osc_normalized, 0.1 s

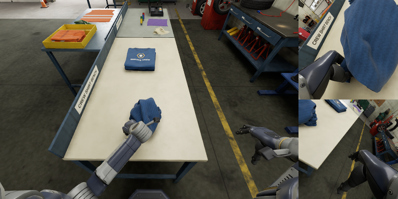R 306 -387 195, 0 0 -100, 100 0 0, 96, tips 15 -12 123, 21 106 124, 4 106 125, -13 107 122, -28 104 102. L 453 83 17, 0 -1 -100, -82 -58 0, 2, tips 15 -35 125, 21 -53 126, 5 -51 126, -12 -48 122, -27 -49 110. Base. Head 0 49. Camera 110 -1 699, 66 0 -75, 0 -100 0

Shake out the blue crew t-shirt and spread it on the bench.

[0.000, 0.000, 0.000, 0.000, 0.000, 0.000, -1.00, 0.000, 0.000, 0.000, 0.000, 0.000, 0.000, 0.000, 0.000, 0.000, 0.000, 0.000, 0.000, 0.000, 0.000, 0.000, 0.000, 0.000, 0.000, 0.000, 0.000, 0.000, 1.00, 0.000, 0.000, 0.000, 0.000, 0.000, 0.000, 0.000, 0.000, 0.000, 0.000, 0.000, 0.000, 0.000, 0.000, 0.000, 0.000, 0.000, 0.000, 0.000, 0.000]
